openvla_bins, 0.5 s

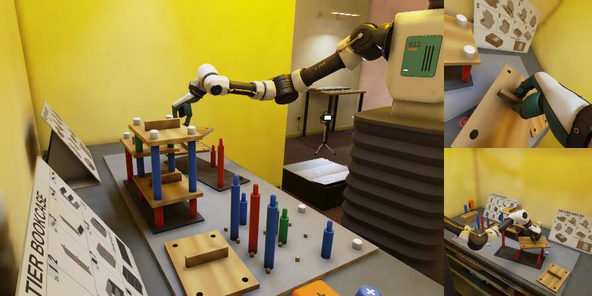R -157 -89 1186, -1 95 30, -95 -10 31, 6, tips 15 34 124, 22 55 126, 6 55 125, -10 43 56, -22 42 51. Base. Camera 450, 1 -96 -30

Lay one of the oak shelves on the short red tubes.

141 136 134 127 187 147 0 127 128 128 128 128 128 128 128 128 128 128 128 128 128 128 128 128 128
